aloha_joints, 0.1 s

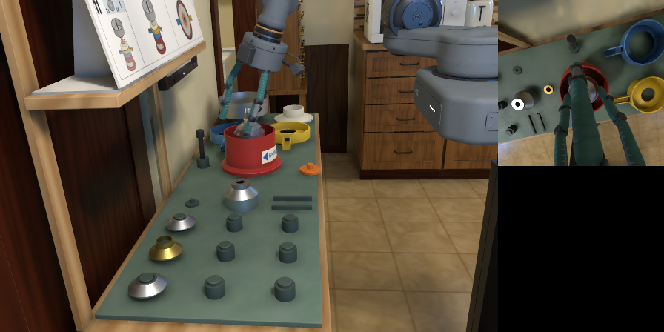R joints 49 -52 22 132 -13 6 -16, 540 -100 127, 35 0 -94, 47 -87 17, 75. Torso joints 830. Camera 374 932 434, 14 -92 -38, -99 -12 -6
[0.847, -0.907, 0.387, 2.309, -0.228, 0.108, -0.288, 0.59, 0.830]

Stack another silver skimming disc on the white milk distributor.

[0.847, -0.907, 0.387, 2.309, -0.228, 0.108, -0.288, 0.62, 0.830]
